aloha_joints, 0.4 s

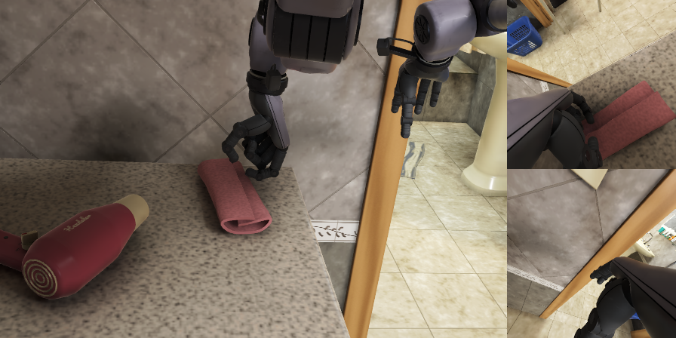R joints 38 -20 33 148 39 -153, 620 57 106, 0 0 -100, 100 0 0, 96, tips 15 -12 123, 26 105 124, 5 106 125, -16 106 122, -40 102 103. L joints 23 0 53 -2 -77 -65, 462 325 43, -27 58 -77, -32 70 64, 11, tips 15 -28 108, 22 -64 110, 5 -43 74, -11 -40 66, -27 -37 59. Torso joints 705. Camera -462 206 506, 89 9 -44, 14 -99 8
[0.401, 0.008, 0.921, -0.040, -1.347, -1.138, 0.11, 0.015, -0.028, 0.108, 0.022, -0.064, 0.110, 0.005, -0.043, 0.074, -0.011, -0.040, 0.066, -0.027, -0.037, 0.059, 0.669, -0.344, 0.579, 2.579, 0.684, -2.679, 1.00, 0.015, -0.012, 0.123, 0.026, 0.105, 0.124, 0.005, 0.106, 0.125, -0.016, 0.106, 0.122, -0.040, 0.102, 0.103, 0.705]

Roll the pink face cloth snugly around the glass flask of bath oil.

[0.329, 0.096, 1.223, 0.225, -1.496, -1.183, 0.12, 0.015, -0.028, 0.108, 0.022, -0.064, 0.110, 0.005, -0.044, 0.073, -0.012, -0.040, 0.066, -0.027, -0.037, 0.060, 0.669, -0.344, 0.580, 2.579, 0.685, -2.679, 1.00, 0.015, -0.012, 0.123, 0.026, 0.105, 0.124, 0.005, 0.106, 0.125, -0.016, 0.106, 0.122, -0.040, 0.102, 0.103, 0.705]
